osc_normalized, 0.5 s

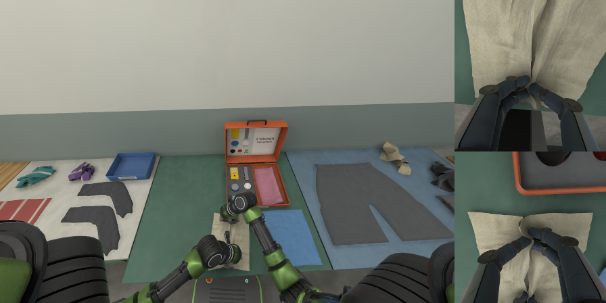R 373 -1 16, 0 -4 -100, 13 -99 4, 0, tips 0 -7 142, 12 5 144, -12 5 144. L 209 -4 18, 0 1 -100, 10 -99 -1, 0, tips 0 7 142, 12 -9 145, -12 -6 144. Base. Camera 110 4 852, 67 3 -74, 4 -100 0

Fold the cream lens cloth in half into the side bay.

[0.013, -0.004, 0.171, 0.049, 0.004, -0.136, 1.00, 0.000, 0.000, 0.000, 0.000, 0.000, 0.000, 0.000, 0.000, 0.000, 0.019, -0.012, 0.169, -0.009, 0.001, -0.096, 1.00, 0.000, 0.000, 0.000, 0.000, 0.000, 0.000, 0.000, 0.000, 0.000, 0.000, 0.000, 0.000]
